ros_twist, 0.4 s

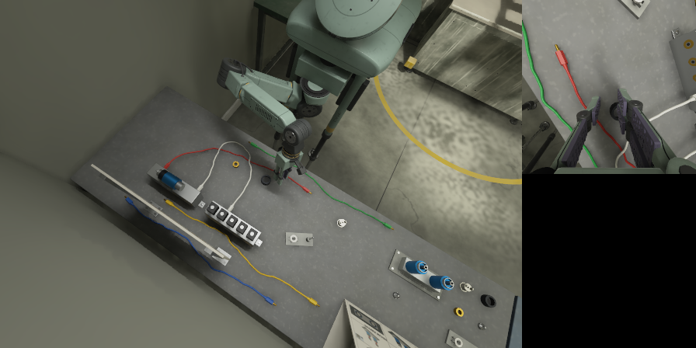R 584 80 94, 24 8 -97, 89 -42 19, 28. Base. Camera 941 140 968, -34 -14 -93, -54 84 7

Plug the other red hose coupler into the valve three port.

twist: {linear: {x: -0.085, y: 0.178, z: -0.058}, angular: {x: -0.04, y: 0.38, z: 0.54}}
gripper: {position: 0.028}
cmd_vel: {linear: {x: 0.000, y: 0.000}, angular: {z: 0.000}}
